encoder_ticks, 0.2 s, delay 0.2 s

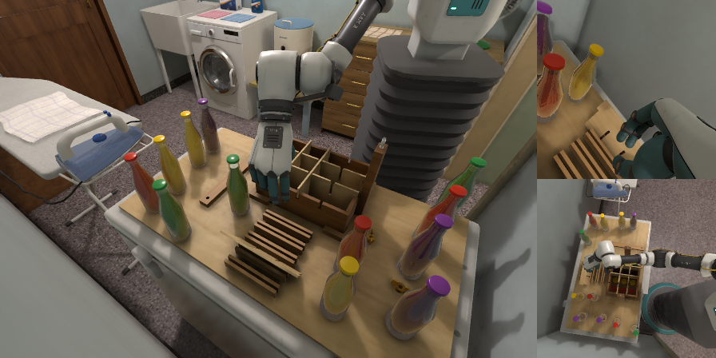R joints 31 29 89 32 -83 2, 565 -398 1038, 0 6 -100, 100 0 0, 17, tips 15 31 124, 24 62 125, 6 63 125, -10 40 66, -21 39 59. Torso joints 448. Base. Camera 922 -351 1425, -70 -15 -70, -18 98 -3
2398,2380,3064,2410,1101,2065,17,15,31,124,24,62,125,6,63,125,-10,40,66,-21,39,59,448,0,0,2048

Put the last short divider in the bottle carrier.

2473,2283,2874,2183,1200,2161,17,15,31,124,24,62,125,6,63,125,-10,40,65,-21,39,59,448,0,0,2048
